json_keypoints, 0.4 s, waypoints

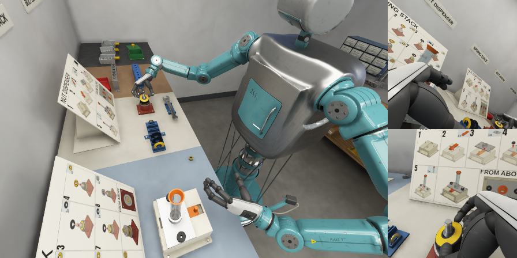R 544 -395 77, 1 67 -74, 100 -1 1, 27, tips 16 18 107, 17 76 108, 6 45 65. L 393 224 155, 3 -100 -6, -98 -2 -21, 96, tips 15 12 123, 21 -106 124, 4 -106 125. Base. Camera 631 441 641, -32 -65 -69, -93 36 10
{"right": {"points": [542.2, -475.5, 166.7, 520.4, -395.1, 77.1, 567.5, -395.6, 77.7], "thumb": [16.2, 18.1, 106.6], "index": [16.6, 75.7, 107.5], "middle": [6.2, 44.7, 64.6]}, "left": {"points": [389.2, 343.3, 161.7, 336.6, 222.3, 142.8, 450.0, 224.8, 167.0], "thumb": [15.1, 11.9, 123.1], "index": [21.2, -105.6, 124.3], "middle": [4.1, -106.2, 125.3]}, "base": [0.0, 0.0, 0.000]}

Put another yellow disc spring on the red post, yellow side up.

{"right": {"points": [541.8, -474.7, 147.3, 522.5, -394.4, 57.8, 563.9, -394.7, 58.2], "thumb": [16.2, 21.8, 105.9], "index": [17.1, 71.6, 106.6], "middle": [6.2, 44.7, 64.5]}, "left": {"points": [389.3, 343.1, 161.8, 336.8, 222.1, 142.9, 450.2, 224.7, 167.0]}}
